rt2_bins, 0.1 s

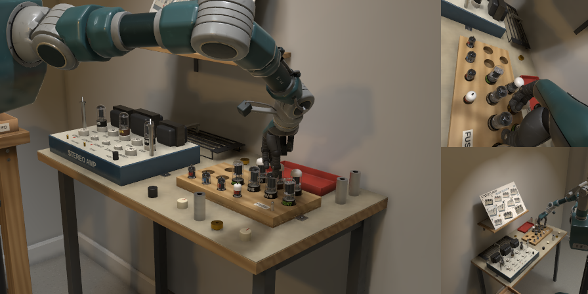R 391 -491 901, 0 -1 -100, 85 52 -1, 41, tips 15 19 125, 23 75 126, 7 75 125, -10 40 66, -22 39 59. Base. Camera -825 -877 1361, 87 38 -31, 40 -92 1

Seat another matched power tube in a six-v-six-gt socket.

0 128 128 121 128 128 128 147 128 128 128 128 128 128 128 128 128 128 128 128 128 128 128 128 128 128
